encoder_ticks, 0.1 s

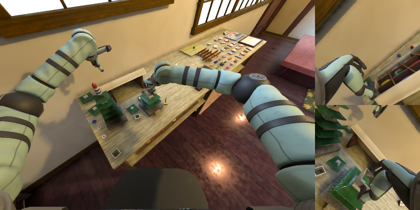R joints 86 31 -76 82 80 -60 52, 566 47 152, -1 0 -100, 76 65 -1, 24, tips 13 15 90, 13 65 91, 5 38 53. L joints 69 50 -38 78 74 -113 110, 655 323 242, 6 -6 -100, -72 -70 0, 26, tips 13 -13 90, 13 -66 92, 5 -36 62. Torso joints 239. Base. Head 0 46. Camera 143 2 595, 60 0 -80, 0 -100 0
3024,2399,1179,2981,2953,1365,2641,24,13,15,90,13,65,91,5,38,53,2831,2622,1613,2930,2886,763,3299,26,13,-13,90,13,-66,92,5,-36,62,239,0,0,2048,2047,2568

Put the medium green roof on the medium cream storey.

3017,2391,1177,2970,2938,1376,2637,9,14,23,88,14,57,89,5,38,53,2770,2676,1637,2929,2857,855,3225,26,12,-13,90,13,-66,92,5,-36,62,239,0,0,2048,2047,2569
